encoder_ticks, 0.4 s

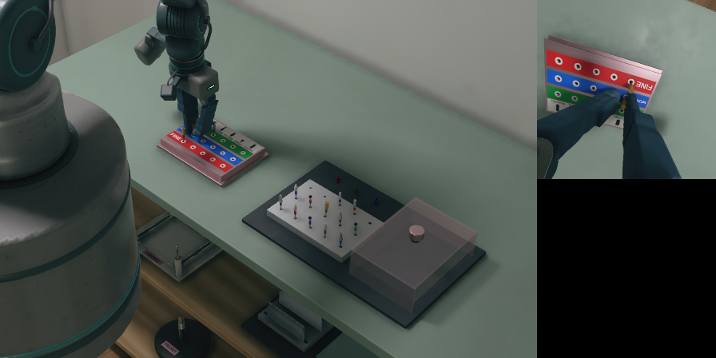R joints -16 67 103 -7 8 27, 521 137 39, 5 0 -100, 8 100 0, 12. Torso joints 400. Camera -487 -834 1081, 60 47 -64, 62 -78 1
1865,2807,3220,1973,2134,2359,12,400

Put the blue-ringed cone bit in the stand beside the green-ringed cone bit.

1865,2777,3239,1980,2144,2352,12,400
